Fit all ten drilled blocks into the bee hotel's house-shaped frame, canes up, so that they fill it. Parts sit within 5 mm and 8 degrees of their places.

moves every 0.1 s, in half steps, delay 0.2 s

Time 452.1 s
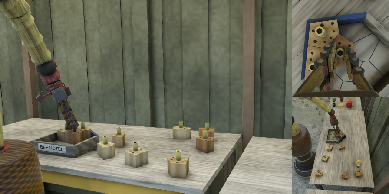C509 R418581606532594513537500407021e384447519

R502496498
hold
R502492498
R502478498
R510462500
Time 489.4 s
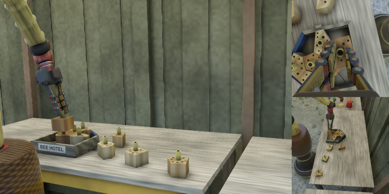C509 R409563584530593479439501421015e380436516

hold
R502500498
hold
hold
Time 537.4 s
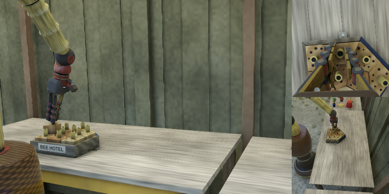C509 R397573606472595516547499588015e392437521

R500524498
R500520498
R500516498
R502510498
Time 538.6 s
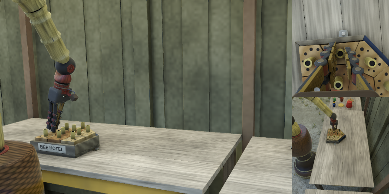C509 R397581606472595516547499588015e393441525

hold
hold
hold
hold
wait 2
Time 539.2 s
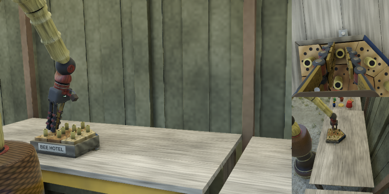C509 R398581606472595516547499588028e394441525

R500488496
R500478496
R500454496
R500430496
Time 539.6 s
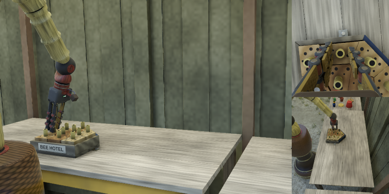C509 R397580606472595516547499588032e393440524

R500410492
R498406482
R496412466
R493422450
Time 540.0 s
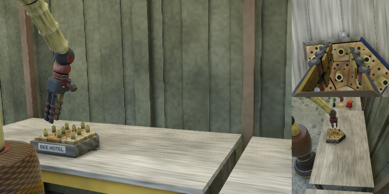C509 R397566605472595516547499588032e390433515

R491442438
R489464434
R491484446
R496494464
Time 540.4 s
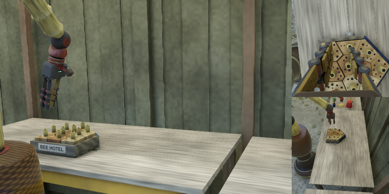C509 R395552593472595517547498588032e386426501

R498498482
R500498492
R500498496500500500500
hold
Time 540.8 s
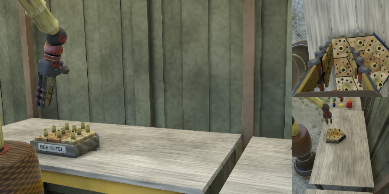C509 R394552589472595516547499588032e385426497

hold
hold
hold
hold
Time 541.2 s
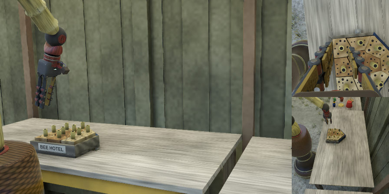C509 R394552589472595516547499588032e384426497

hold
hold
hold
hold
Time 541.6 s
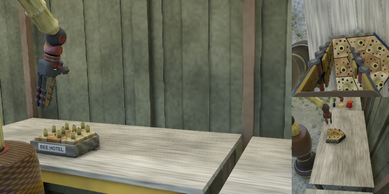C509 R394552589472595516547499588032e384426497

hold
hold
hold
hold
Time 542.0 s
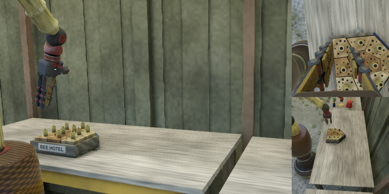C509 R394552589472595516547499588032e384426497

done
